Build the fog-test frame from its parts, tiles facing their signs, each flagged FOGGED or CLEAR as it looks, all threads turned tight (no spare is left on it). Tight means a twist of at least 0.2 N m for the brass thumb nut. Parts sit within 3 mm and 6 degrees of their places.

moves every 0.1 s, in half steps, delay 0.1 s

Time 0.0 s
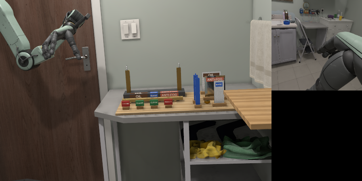C513 R421533589521581446429475434115t519487648i527625649m505626650r484626645e358544660

hold
Rm500498500
Ri497500500m500477498r500488501
Ri495500500m501448482r500451492
Ri493500499m502435455r502430465
Rm502452449r503439437
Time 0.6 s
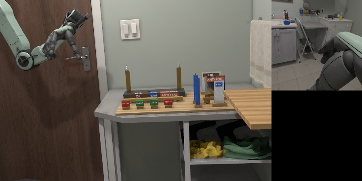C513 R421533589521582446429475434100t519487648i524624649m506587641r483593643e358544660

Rm502479463r504471444
Rm501495485
Rm501498492r500500491
Ri499500500m500500494
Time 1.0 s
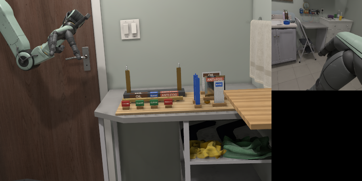C513 R421533589521582446429475434081t520487647i520621650m508553595r487549581e358544660

R501500502501498502500t500503501i500497500
R504502507503492505500t500507501i500494500
R506504516504486507500t500510501i500491500
R506504522506482510500t500511501i500491500
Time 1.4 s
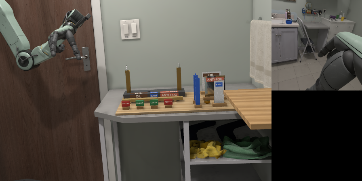C513 R422534591521583449434474429071t520494649i520614650m508553589r487548580e357545660

R511506528509476513500t500510500i500490500
R514508533510472515500t500511500i500489500
R514508533510470517500t500510500i500489500
R514506533510468517500t500510500i500489500
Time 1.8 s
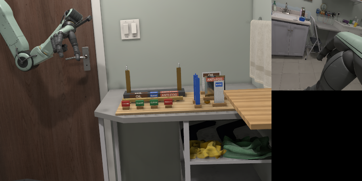C513 R424536597521588458450473418053t520505649i520602650m508553589r487548580e356545662

R514506533508468517500t500510500i500489500
R512506532506470516500t500509500i500495500
R511506534506470516500t500509500i500496500
R511506534508468517500t500503499i500494499r500500499
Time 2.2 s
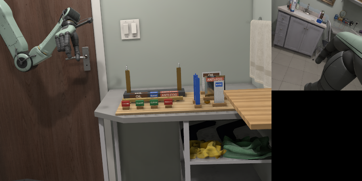C513 R427537605518593468475473407037t520517649i520592650m508553589r487548580e354546664

R511506534506468516500t501515498i502480497m500500497r500500497
R511506536504468516500t499500500i499500500m500500501r500500499
R511504536504468516500t500499500i500504500m500500501r500500501
R509504536502468515500t500496501i499510501
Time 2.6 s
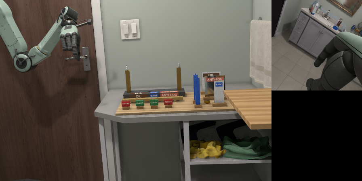C513 R430539615511596476506475403027t519523649i520586650m508553589r487548579e352547666

R509504536503466513500
R509506536503466513500t500501500
R509504536500468515500
R509504538500468515500
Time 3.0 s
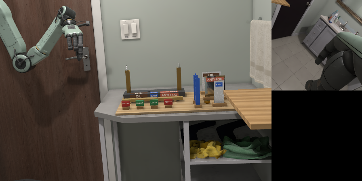C513 R431540622507597479530478407030t520522649i520589650m508553589r487548580e350548667

R509504538499466512500
R507502537499466512500
R505502536499466512500
R507502537499466512500
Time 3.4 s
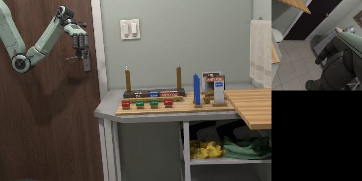C513 R433540630502598479555481419029t520523649i520589650m508553589r487548580e348548668

R507502537497466512500
R507502537495466509500
R506502539495466509500
R504502538494466509500
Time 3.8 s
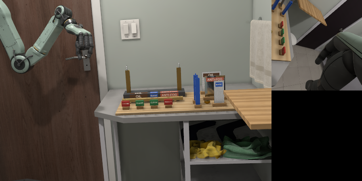C513 R434541639500597476576484437029t520523649i520589650m508553589r487548580e347549669

R503500536494466509500
R504500538494466509500
R504500538494466507500
R503500536492466506500
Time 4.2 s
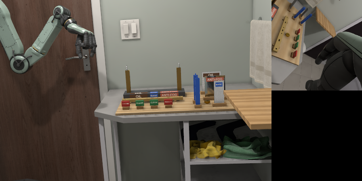C513 R435541647500595470591487461029t520523649i520589650m508553589r487548580e345549670

R503500536492466506500
R502500538492466506500
R500500537491466504500
R500500537491466504500
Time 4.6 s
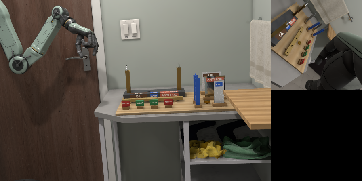C513 R436541655505593464599490487029t520523649i520589650m508553589r487548580e343550671

R502498538491466504500
R502498538489466501500
R501500535489466501500
R499498533489466501500
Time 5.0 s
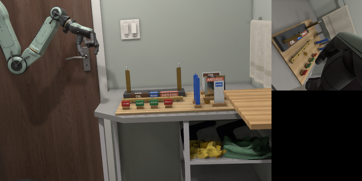C513 R436540663514590458599492515029t520523649i520589650m508553589r487548580e340551672

R499498535489466501500
R498498537490466499500
R500496537488466497500
R500496539486468496500
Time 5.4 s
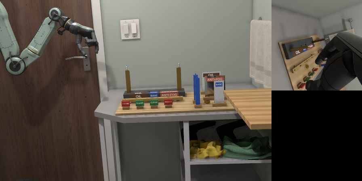C513 R437539672527585455590495544029t520523649i520589650m508553589r487548580e337551673

R498498537488470497500
R498498531490472497500
R500498523492478498500
R500498515496486499500
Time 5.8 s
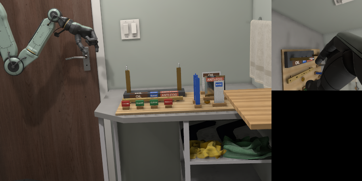C513 R437539679538581454580497560029t520523649i520589650m508553589r487548580e335552673

R500500508498492499500
hold
R500500500
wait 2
B500500498
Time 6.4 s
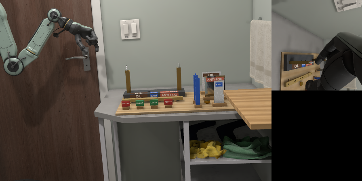C513 R437539681540580455576498565029t520523649i520589650m508553589r487548580e334552673

B500500494
B500500488
B500500482
B500500476
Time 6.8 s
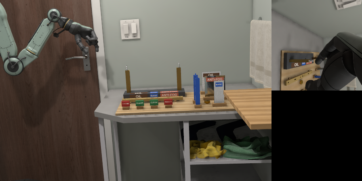C513 R437539677539580454578498563029t520523649i520589650m508553589r487548580e334552672

R501500498 B500500471
B500500466
B500500461
B500500456
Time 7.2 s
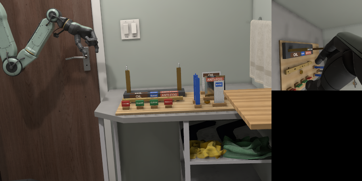C513 R438539666535580451583498556029t520523649i520589650m508553589r487548580e335552669

B500500451
B500500447
R499500498 B500500444
B500500441
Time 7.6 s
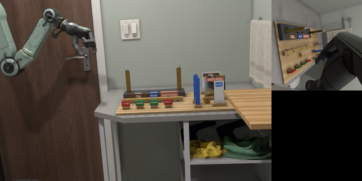C513 R436539645528580446590498543029t520523649i520589650m508553589r487548580e335552663

B500500438
B500500436
B500500435
B500500433
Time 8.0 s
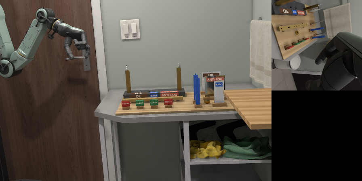C513 R429539618517580442597498525029t520523649i520589650m508553589r487548580e333552656

R500500500500502500500 B500500432
B500500432
B500500433
B500500433
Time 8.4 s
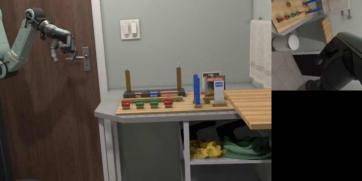C513 R416539592504580440600498503029t520523649i520589650m508553589r487548580e330552649

B500500434
B500500436
B500500439
B500500442
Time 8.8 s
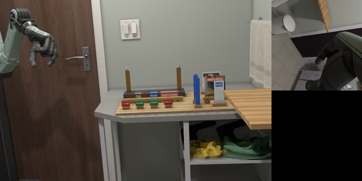C513 R399539569491580440598498483029t520523649i520589650m508553589r487548580e326552643

B500500445
B500500448
B500500453
B500500457
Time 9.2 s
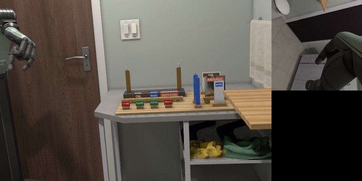C513 R380539553481580443594498466029t520523649i520589650m508553589r487548580e322552638

B500500462
R502500501 B500500466
B500500472
B500500478
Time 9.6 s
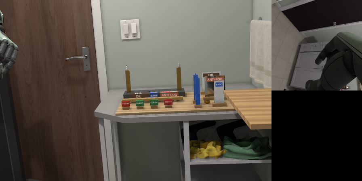C513 R366539544474580446589498455029t520523649i520589650m508553589r487548580e318552636

R501498502 B500500483
R501498502500498500500 B500500489
R502500501 B500500495
B502500499
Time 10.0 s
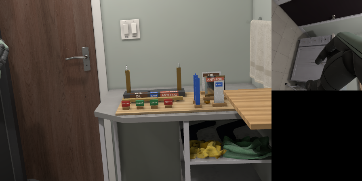C513 R359538541472580447587498450029t520523649i520589650m508553589r487548580e316552635

B506500500
B511500500
B517500500
B522500500
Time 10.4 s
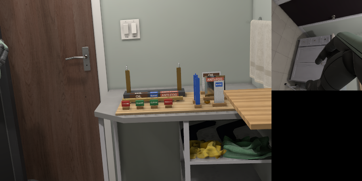C513 R360538539472580447587497450029t520523649i520589650m508553589r487548580e318552632

B527500500
B532500499
B537500499
B541500499
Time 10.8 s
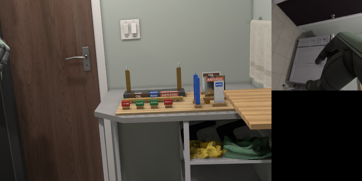C513 R366538528472580447587498450029t520523649i520589650m508553589r487548580e323552622

B545500499
B548500499
B552500499
R500500500 B555500499
